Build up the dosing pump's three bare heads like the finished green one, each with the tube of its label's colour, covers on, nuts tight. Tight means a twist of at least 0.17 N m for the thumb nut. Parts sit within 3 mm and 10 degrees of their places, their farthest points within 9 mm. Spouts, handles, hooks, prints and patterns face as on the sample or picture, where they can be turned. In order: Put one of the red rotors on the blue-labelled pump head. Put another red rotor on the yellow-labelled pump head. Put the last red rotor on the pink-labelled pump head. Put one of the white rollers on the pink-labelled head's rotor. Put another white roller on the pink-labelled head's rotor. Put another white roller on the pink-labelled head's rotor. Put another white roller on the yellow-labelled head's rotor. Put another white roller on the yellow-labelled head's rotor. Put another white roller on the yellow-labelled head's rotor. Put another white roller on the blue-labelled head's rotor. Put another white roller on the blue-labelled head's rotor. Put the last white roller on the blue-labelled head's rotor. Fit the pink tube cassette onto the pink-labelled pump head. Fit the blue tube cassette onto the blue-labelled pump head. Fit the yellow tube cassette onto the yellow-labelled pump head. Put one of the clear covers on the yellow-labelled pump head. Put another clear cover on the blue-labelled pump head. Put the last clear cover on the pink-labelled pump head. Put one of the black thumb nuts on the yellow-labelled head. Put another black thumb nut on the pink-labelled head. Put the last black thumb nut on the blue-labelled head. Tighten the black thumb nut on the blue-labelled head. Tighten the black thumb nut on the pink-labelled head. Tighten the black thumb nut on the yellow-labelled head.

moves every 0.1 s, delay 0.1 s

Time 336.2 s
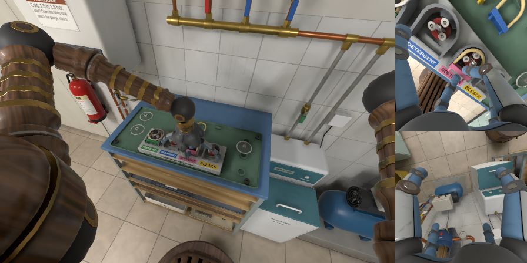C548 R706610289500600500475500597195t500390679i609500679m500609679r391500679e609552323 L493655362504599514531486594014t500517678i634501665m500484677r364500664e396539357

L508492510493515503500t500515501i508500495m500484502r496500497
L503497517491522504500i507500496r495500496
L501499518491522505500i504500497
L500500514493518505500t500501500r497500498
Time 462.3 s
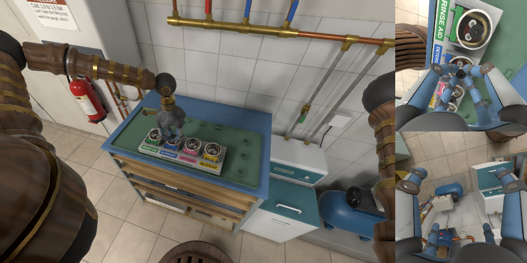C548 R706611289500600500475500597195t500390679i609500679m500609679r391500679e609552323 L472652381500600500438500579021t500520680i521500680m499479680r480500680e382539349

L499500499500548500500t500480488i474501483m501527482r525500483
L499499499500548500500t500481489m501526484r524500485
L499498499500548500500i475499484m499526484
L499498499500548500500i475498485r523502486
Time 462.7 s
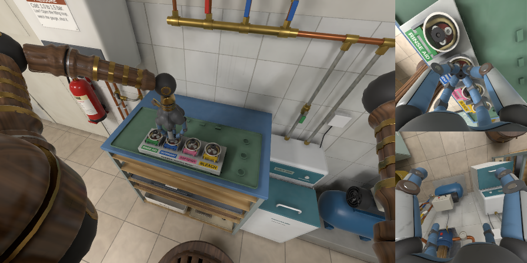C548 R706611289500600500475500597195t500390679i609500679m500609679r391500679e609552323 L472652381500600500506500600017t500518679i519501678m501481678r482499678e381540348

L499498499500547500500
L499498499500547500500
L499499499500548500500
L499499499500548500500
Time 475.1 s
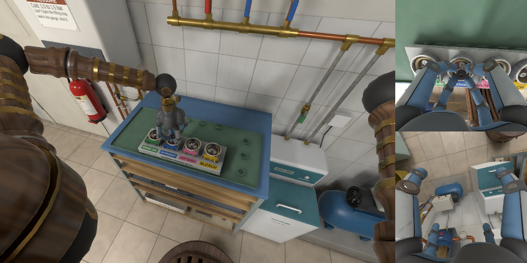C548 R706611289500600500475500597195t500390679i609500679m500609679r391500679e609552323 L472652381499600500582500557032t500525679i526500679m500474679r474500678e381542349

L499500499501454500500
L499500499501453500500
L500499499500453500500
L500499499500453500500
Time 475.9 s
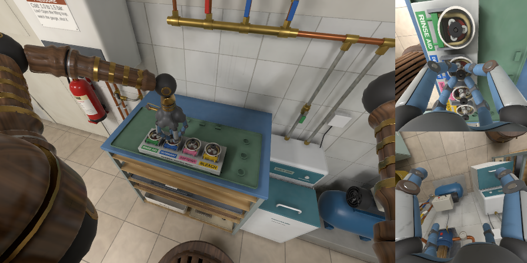C548 R706611289500600500475500597195t500390679i609500679m500609679r391500679e609552323 L472652381499600500456499590032t500525679i526500679m500474679r474500678e381541349

hold
L499499499500498500500
hold
Lt500499500i498500500m500501500r501500500
L500499499500505500500t500496500i495500500m500504500r504500500
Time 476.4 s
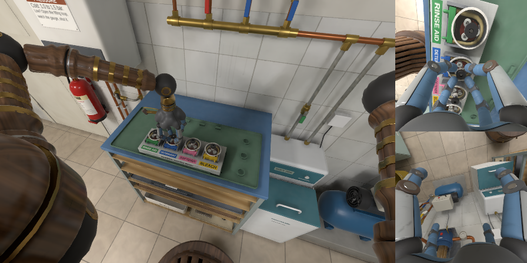C548 R706611289500600500475500597195t500390679i609500679m500609679r391500679e609552323 L472652381499600500439500580032t500525679i526500679m500474679r474500678e381540348

L500499499500511500500t500496500i495500500
L500500499500525500500t500496500i495500500m500505500r504500500
L500500499500539500500t500496500i495500500m500505500r505500500
L500499499500546500500t500498500i499500500m500505500
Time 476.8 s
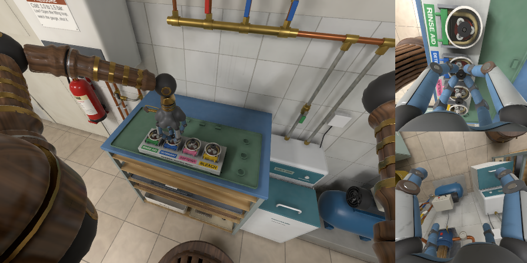C548 R706611289500600500475500597195t500390679i609500679m500609679r391500679e609552323 L472652381499600500456500590024t500521679i521500679m500478679r478500679e381541349

L500499499500548500500t500497499i494501497m500505498r504500498
L500500499500548500500t500491495i484501491m500514492r514500492
L500499499500548500500t500484490i475501485m500523485r522499486
L500499499500547500500t500482489i474501483m501525484r525499484
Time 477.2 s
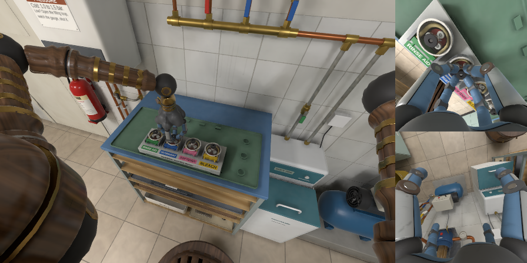C548 R706611289500600500475500597195t500390679i609500679m500609679r391500679e609552323 L472653381499600500525500597020t500520679i520499679m500480679r480501679e381541349

L500498499500540500500t500484490i475502484m502523485r524498485
L500498499500531500500i476503485m504523485r524497485
L500498499500527500500i477504486
L500498499500526500500m505523486r524496486
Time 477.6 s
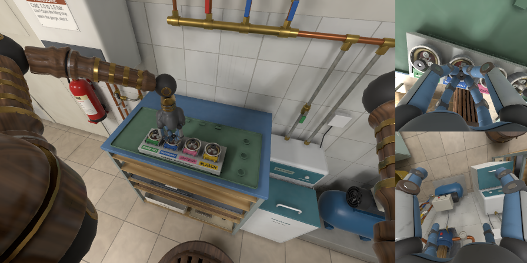C548 R706610289500600500475500597195t500390679i609500679m500609679r391500679e609552323 L472653381499600500576500565017t500518678i518498678m498482678r480502678e381542348

L500498499500526500500
L500498498500526500500t500489494i483505490m505517490r518495490
L500498498500526500500t500490494i484506491m506515491r516494490
L500499499500497500500r516494491
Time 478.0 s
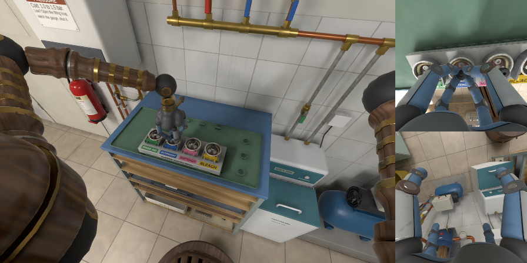C548 R706610289500600500475500597195t500390679i609500679m500609679r391500679e609552323 L472653381499600500595501531017t500519678i518498678m498482678r481502678e381542348

Li484507491
hold
hold
hold
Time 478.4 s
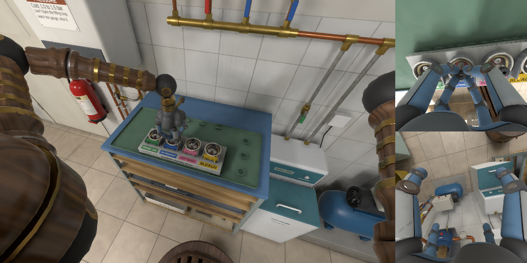C548 R706611289500600500475500597195t500390679i609500679m500609679r391500679e609552323 L472653381499600500594501533018t500519678i518500678m500481678r481500678e381542349

L499499499500508500500t500488494i482505489m504517490r517496490
L499498499500515499500t500487492i479504487m504519488r520496488
L499498499500518499500t500485492i477505486m504522487r522495487
L500497499500519500500t500484491i476505485m505522486r523495486
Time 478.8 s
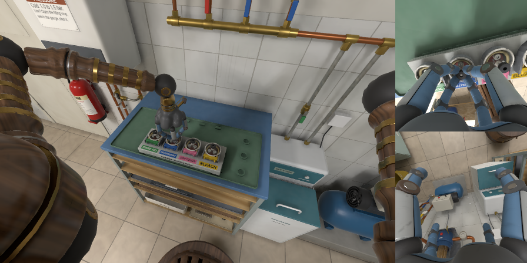C548 R706611289500600500475500597195t500390679i609500679m500609679r391500679e609552323 L472653381500600500598500520018t500519678i518499678m499482677r481501678e380542348

L500497498500519500500
L500497498500518500500
L499496498500511500500
Li477507486m507522487r523493486
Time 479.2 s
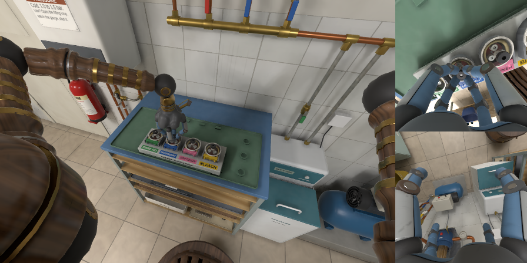C548 R706610288500600500475500597195t500390679i609500679m500609679r391500679e609552323 L472653380500600500600500494017t500518678i518498678m498482677r481502677e380543348

hold
Li477508485r523492485
L500497498500502500500
L500497498500508500500
L499497498500515500500i476509485m508522486r522491486
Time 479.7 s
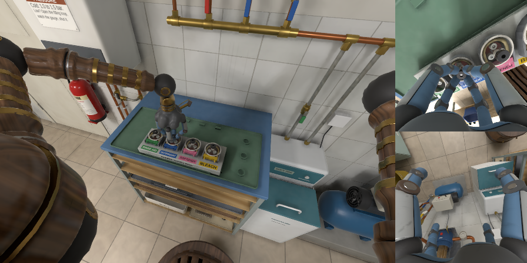C548 R706610288500600500475500597195t500390679i609500679m500609679r391500679e609552323 L472653380500600500600500492017t500519678i518498678m498482678r481502677e380543348

L499497498500519500500
L500497498500519500500
L500497498500519501500
L499497499500520501500t499484490i476511485m510522486r522490486
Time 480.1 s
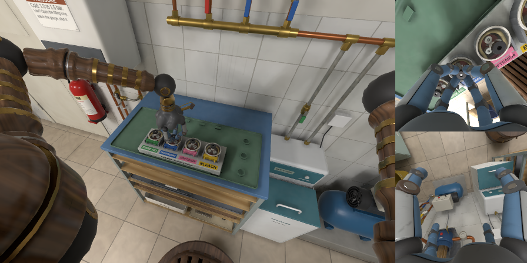C548 R706611288500600500475500597195t500390679i609500679m500609679r391500679e609552323 L472653380500600500595500468017t500519678i518498678m498482677r481502677e380543348

L499497499500520500500
L499497498500519500500
L499497498500519500500
L500499499500498500500
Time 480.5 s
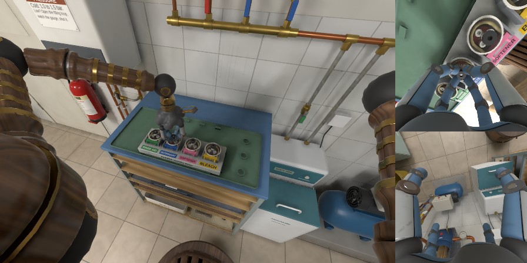C548 R706611288500600500475500597195t500390679i609500679m500609679r391500679e609552323 L472653380500600500583500444017t500519678i518498678m498482678r481502677e380543348

Lt499484490i476512484m511522486r522489486
hold
hold
hold
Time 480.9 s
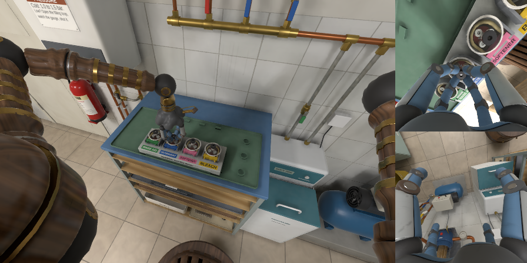C548 R706611289500600500475500597195t500390679i609500679m500609679r391500679e609552323 L472653381500600500584500446017t500519678i518499678m499482678r481501677e380543348

L499499499500509500500
L499498499500517500500
L499498499500519500500
L499498499500520500500t499484490i476512484m511521486r522489486
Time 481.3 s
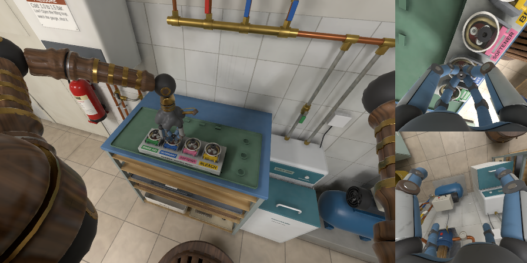C548 R706611289500600500475500597195t500390679i609500679m500609679r391500679e609552323 L472653381500600500575500434017t500519678i518499678m499482677r481501677e380543348

L499497498500520500500
L499497498500519500500
L499497498500513500500
Lt499483490i476514484m513521486r521487486
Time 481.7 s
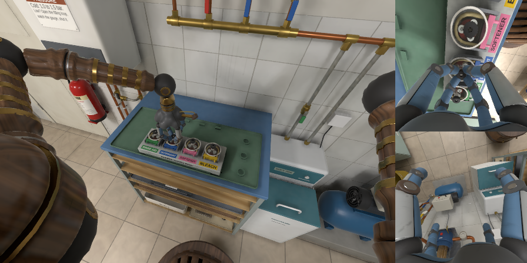C548 R706611288500600500475500597195t500390679i609500679m500609679r391500679e609552323 L472653380500600500557500418018t500519678i518498678m498482678r481502677e380543348

hold
hold
L500499499500500500500
Lt499483490i475515484m514522486r521486487
Lt499483490
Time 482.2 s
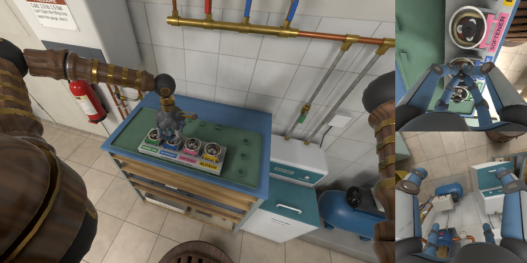C548 R706611288500600500475500597195t500390679i609500679m500609679r391500679e609552323 L472653381500600500557500418018t500519678i518498678m498482677r481502677e380543348

Lt499483490m515522486r520485487
Lt499489494i484504491m504513492r513496493
Lt500498499i497502499m502502499r502498499
Lt500501500i501500500m500499500r499500500
Lt500502500i502501500m502499500r499499500
Lt500502500i502502500m502498500r498499500
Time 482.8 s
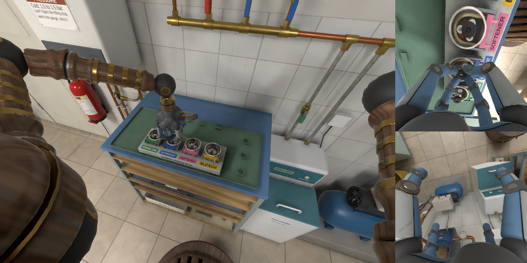C548 R706611289500600500475500597195t500390679i609500679m500609679r391500679e609552323 L472653381500600500556500417022t500521678i520496679m496480678r480504678e380543348

Lt500502500i502502500r498499500
Lt500502500i502502500m501498500r497499500
Lr499499500
Li502500500m500498500
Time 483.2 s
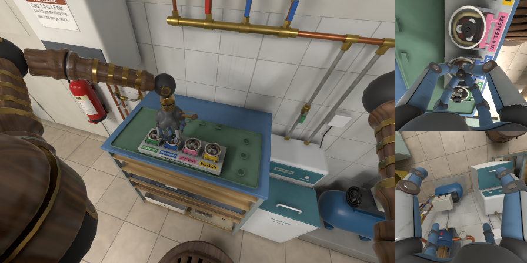C548 R706611289500600500475500597195t500390679i609500679m500609679r391500679e609552323 L472653381500600500555500417026t500524678i522498679m498478678r477502678e380543348

Lt500501500i503501500m501498500r499499500
L499496499500498500500m501497500r498499500
L499489499500490500500m501498501r498499501
L500484499500478500500t500501500i501501500m501498501r498499501
L501483498500465500500
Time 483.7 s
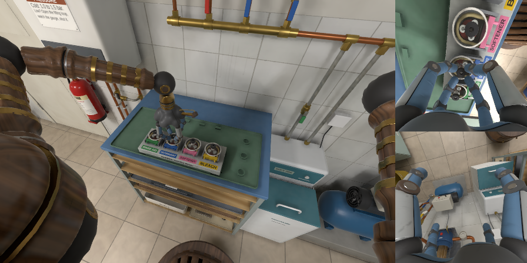C548 R706611289500600500475500597195t500390679i609500679m500609679r391500679e609552323 L472650381500600500564500423030t500525678i525499679m499475678r475501678e380542347

L502484498500457501500
L506488496500455500500
L511492495500456500500
L513495495500456500500
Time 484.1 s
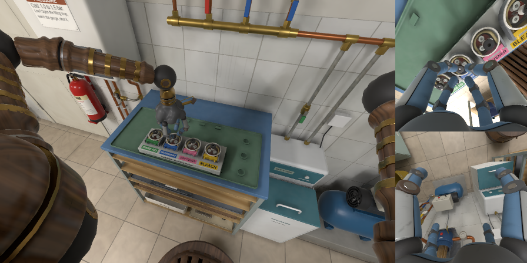C548 R706611289500600500475500597195t500390679i609500679m500609679r391500679e609552323 L474644380500600500597500476031t500525678i525500679m500475679r475501679e381537347

L514497495500456500500
L514499494500457500500
L513499494500457500500
L513499495500456500500
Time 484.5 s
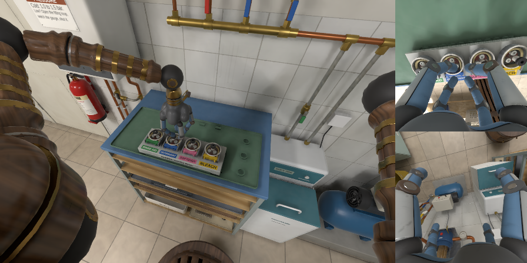C548 R706611289500600500475500597195t500390679i609500679m500609679r391500679e609552323 L480643378500600500591500541031t500525678i525500679m500475679r475501679e386534350

L513499495500456500500
L513499494500457500500
L513499494501457500500
L513499494501457500500
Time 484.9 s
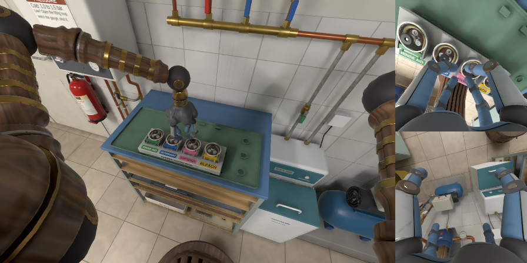C548 R706611289500600500475500597195t500390679i609500679m500609679r391500679e609552323 L485643376500600500547500588031t500525678i525500679m500475679r475501679e392531353

L514500494500457499500
L513500495500456499500
L513500495500456500500
L512501495500460500500e509513509
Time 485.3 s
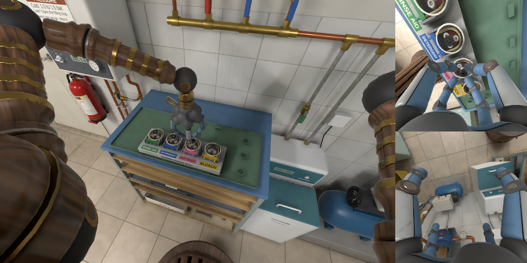C548 R706611289500600500475500597195t500390679i609500679m500609679r391500679e609552323 L492643374500600500483500599031t500525678i525500679m500475679r475501679e398528355

L510502496500466500500e503521509
L505502497500477500500e502514506
Le502504503
hold
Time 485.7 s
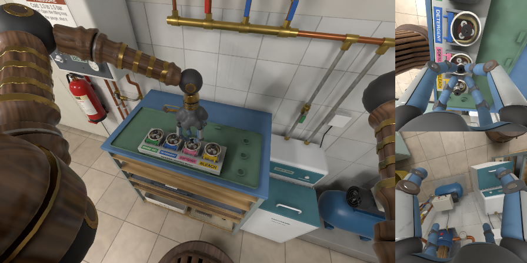C548 R706610289500600500475500597195t500390679i609500679m500609679r391500679e609552323 L495644373500600500443500582031t500525678i525500679m500475679r475501679e400532357

hold
hold
L500504499500485500500
L500509499500469500500
L500511499500462500500
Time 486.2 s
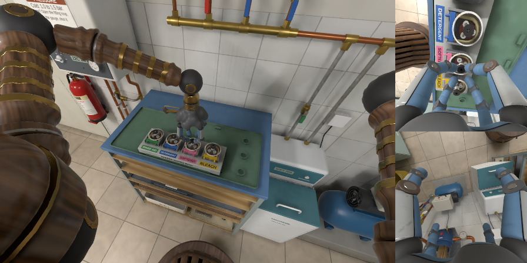C548 R706611289500600500475500597195t500390679i609500679m500609679r391500679e609552323 L495645373500600500436500577031t500525678i525500679m500475679r475501679e401532358

L500511498500462500500
L500509498500473499500
L499507499500487499500
L498504499500496500500
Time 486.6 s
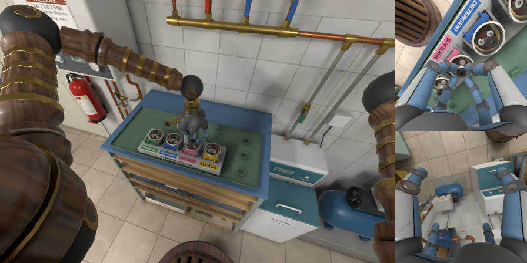C548 R706611289500600500475500597195t500390679i609500679m500609679r391500679e609552323 L496650372500600500407500536031t500525678i525500679m500475679r475501679e403533359

L499501499
hold
hold
L499499499500505500500t500496500i495500500m500505500r504499500
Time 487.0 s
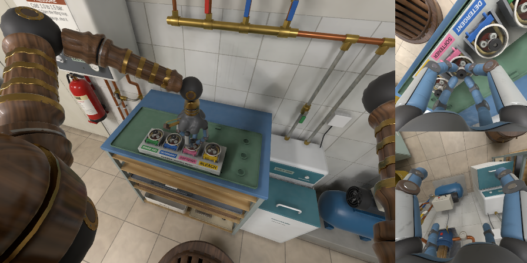C548 R706611289500600500475500597195t500390679i609500679m500609679r391500679e609552323 L495651372500600500405500533031t500525678i525500679m500475679r475501679e403533359

L499499499500513500500
L499499499501528500500t500496501i495500500m500505500r505500500
L500499499501541500500t500496501i495500500m500505500r505500500
L500499499500547500500t500496500i495500500m500505500r505500500
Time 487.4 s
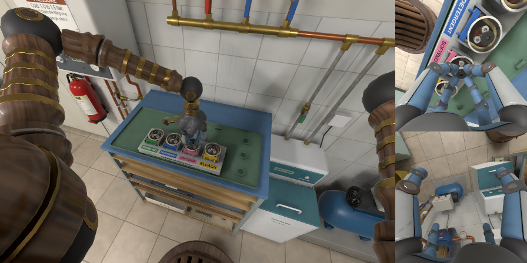C548 R706611289500600500475500597195t500390679i609500679m500609679r391500679e609552323 L495651372500600500420500560023t500521679i521500679m500479679r479500679e403534359

L499500499500548500500t500499500i495500500m500506500r500499500
L499500499500548500500t500495497i495500497m500505497r506500497
L500500499500548500500t500489494i485500491m500515491r516500491
L500500499500548500500t500482490i477500485m501523485r525499485
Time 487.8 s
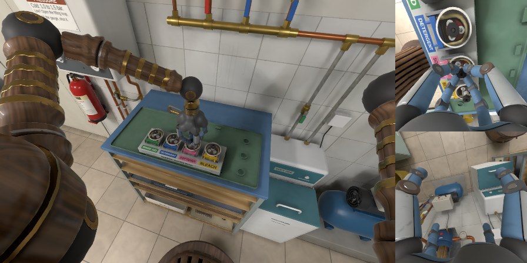C548 R706611289500600500475500597195t500390679i609500679m500609679r391500679e609552323 L495651372500600500479500598019t500520679i519500679m499481680r480501679e402535359

L500500499500548500500t500481489i474501483m500526483r527499483
L500499499500548500500r526499484
L500499498500548500500
L500499498500548500500
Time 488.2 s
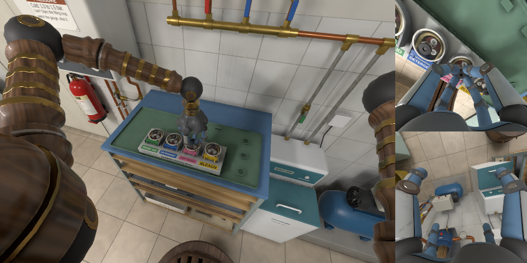C548 R706611289500600500475500597195t500390679i609500679m500609679r391500679e609552323 L495651372500600500550500587017t500519679i518500678m500482679r481500678e401537359

L500499498500548500500r525500485
L500499498500548500500
L500499498500548500500
L500499498500548500500
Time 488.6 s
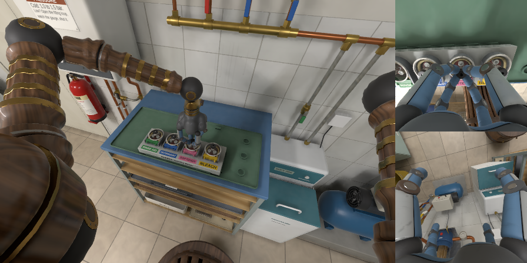C548 R706611288500600500475500597195t500390679i609500679m500609679r391500679e609552323 L495651372499600500595500532017t500519679i518500678m500482679r482500678e401539359

L500499498499548500500
L500499498499548500500
L500499498500548500500
L500499498500548500500
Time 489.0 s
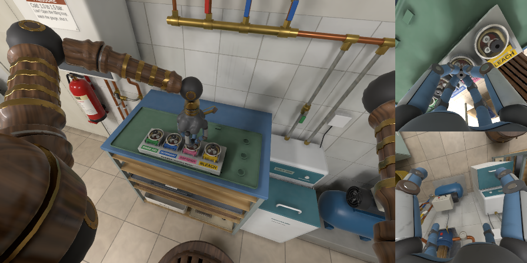C548 R706611288500600500475500597195t500390679i609500679m500609679r391500679e609552323 L495651373500600500592500461017t500519679i518500678m500482679r481500678e400540359

L500499498500548500500
L500499497500548500500
L500499497500548500500
L500499498499548500500
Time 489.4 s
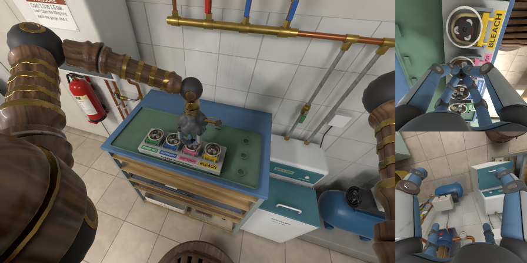C548 R706611288500600500475500597195t500390679i609500679m500609679r391500679e609552323 L495651372500600501543501410017t500518678i518499678m500482679r481500678e399541360

L499499498499548500500
L499499498500548500500
L499499498500548500500
L499499498500548500500
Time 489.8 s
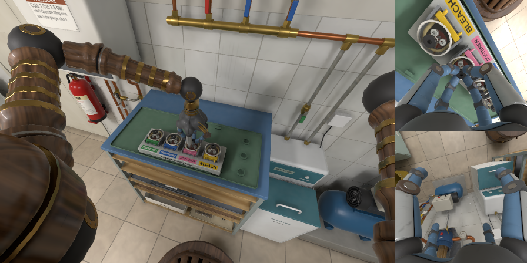C548 R706611288500600500475500597195t500390679i609500679m500609679r391500679e609552323 L495651373500600500472500404017t500518678i518499678m500482679r481500679e399542360

L499499498500548500500
L499499498500547500500
L499499498500543500500
L499499498500526500500
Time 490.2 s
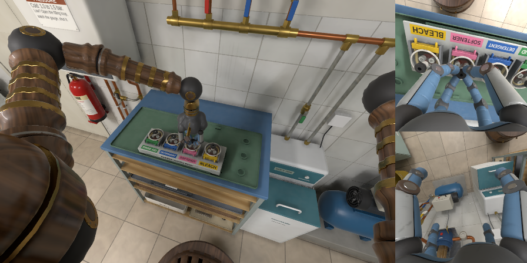C548 R706611288500600500475500597195t500390679i609500679m500609679r391500679e609552323 L496651372500600500416500446017t500519678i518499678m500482679r481500679e398543359

hold
hold
Lt500484491i476501485m500525484r524501485
L499499498500497500500t500492496i488501494m500512493r512500494
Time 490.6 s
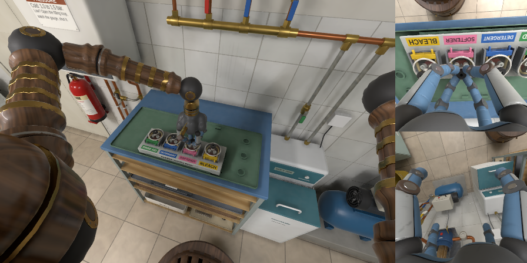C548 R706611288500600500475500597195t500390679i609500679m500609679r391500679e609552323 L496651372500600500409500459017t500519678i518499678m499482679r481500679e398543359

L499499498500493500500t500501500i500500501m500500501r501500500
L499499498500484500500i501500500m500499500r499500500
L499499499500475500500t500502500i501500500m500499500r499500500
L499500499500465500500t500502499i502500499m500499499r499501499
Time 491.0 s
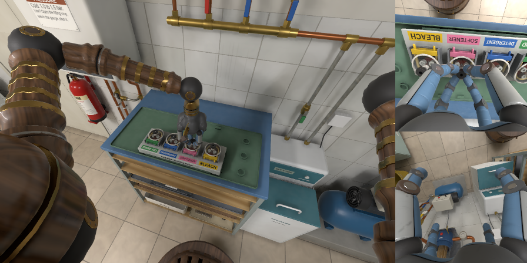C548 R706611289500600500475500597195t500390679i609500679m500609679r391500679e609552323 L496651372500600500417500445021t500520679i519500679m500480680r479499680e398543360

L499500499500457500500t500503499i503500499m499498499r498501499
L499500499500454500500t500504500i506500499m499494499r495501499
L499499499500454500500m499494499r495501499
L499499499500454500500i504500501m500496500r497500500
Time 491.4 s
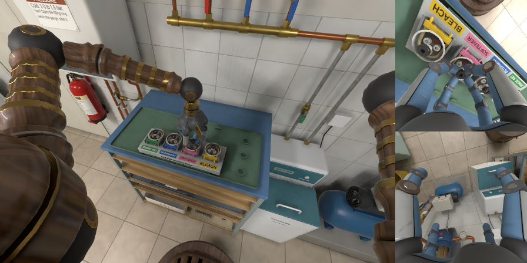C548 R706611289500600500475500597195t500390679i609500679m500609679r391500679e609552323 L495651372500600500466500406029t500524678i523500678m500476678r476500678e399542360

L499499499500454500500m500499501
L500499499500453500500r501500501
L500499499500453500500
L499500499500454499500
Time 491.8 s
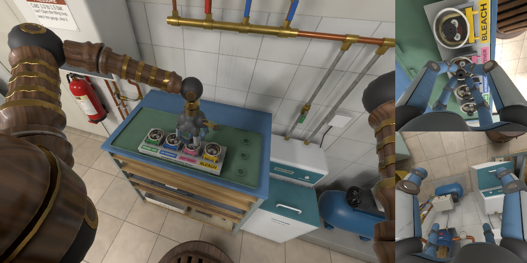C548 R706611289500600500475500597195t500390679i609500679m500609679r391500679e609552323 L496651372500600500535500406032t500525679i526500679m500474679r474500679e399541360

L499500499500454499500
L499499499500454500500
L499499499500454500500
L500499499500454500500
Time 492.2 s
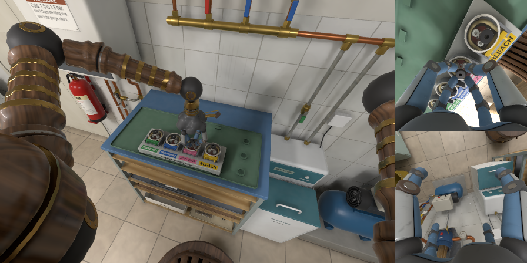C548 R706611289500600500475500597195t500390679i609500679m500609679r391500679e609552323 L495651372500600500587500451032t500525679i526500679m500474679r474500679e400541360

L500499499500454500500
L499499499500453500500
L499500499501453500500
L499500499501454500500
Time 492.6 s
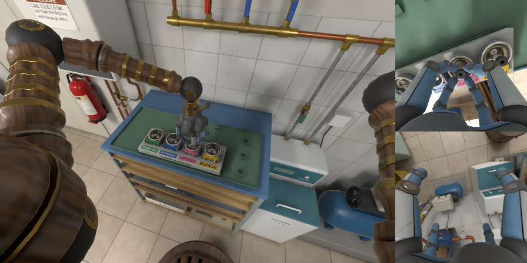C548 R706611289500600500475500597195t500390679i609500679m500609679r391500679e609552323 L495651372500600500598500520032t500525679i526500679m500474679r474500679e400540360

L500499499500454500500
L500499499500454500500
L500499499500454500500
L499499499500454500500
